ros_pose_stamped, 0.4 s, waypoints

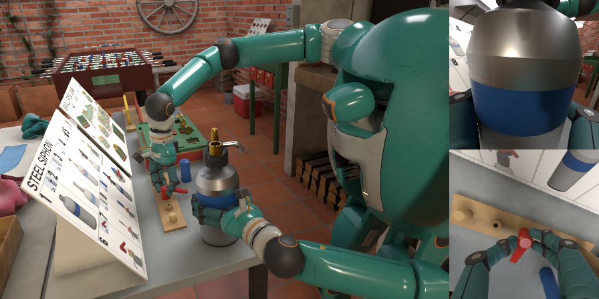R 568 -190 41, 7 0 -100, 46 -89 3, 19, tips 0 -19 145, 12 16 147, -12 18 147. L 466 -28 96, 30 -95 0, -95 -30 0, 74, tips 0 46 145, 12 -45 146, -12 -45 146. Base. Camera 592 561 501, -23 -87 -43, -96 28 -4
right_pose: {position: {x: 0.5682, y: -0.1901, z: 0.0415}, orientation: {x: 0.971, y: 0.236, z: 0.032, w: 0.008}}
right_gripper: {position: 0.0189}
right_thumb: {thumb_x: 0.0000, thumb_y: -0.0188, thumb_z: 0.1453}
right_index: {index_x: 0.0115, index_y: 0.0162, index_z: 0.1469}
right_middle: {middle_x: -0.0115, middle_y: 0.0183, middle_z: 0.1466}
left_pose: {position: {x: 0.4656, y: -0.0277, z: 0.0963}, orientation: {x: 0.570, y: -0.417, z: 0.570, w: 0.420}}
left_gripper: {position: 0.0736}
left_thumb: {thumb_x: 0.0000, thumb_y: 0.0460, thumb_z: 0.1453}
left_index: {index_x: 0.0115, index_y: -0.0446, index_z: 0.1461}
left_middle: {middle_x: -0.0115, middle_y: -0.0446, middle_z: 0.1461}
base: {forward: 0.0000, left: 0.0000, turn_left: 0.000}

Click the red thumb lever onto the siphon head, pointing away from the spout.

right_pose: {position: {x: 0.5682, y: -0.1901, z: 0.0495}, orientation: {x: 0.971, y: 0.236, z: 0.032, w: 0.008}}
right_gripper: {position: 0.0009}
right_thumb: {thumb_x: 0.0000, thumb_y: -0.0098, thumb_z: 0.1423}
right_index: {index_x: 0.0115, index_y: 0.0124, index_z: 0.1439}
right_middle: {middle_x: -0.0115, middle_y: 0.0123, middle_z: 0.1440}
left_pose: {position: {x: 0.4655, y: -0.0275, z: 0.0970}, orientation: {x: 0.570, y: -0.417, z: 0.570, w: 0.420}}
left_gripper: {position: 0.0585}
left_thumb: {thumb_x: 0.0000, thumb_y: 0.0193, thumb_z: 0.1427}
left_index: {index_x: 0.0115, index_y: -0.0201, index_z: 0.1424}
left_middle: {middle_x: -0.0115, middle_y: -0.0201, middle_z: 0.1424}
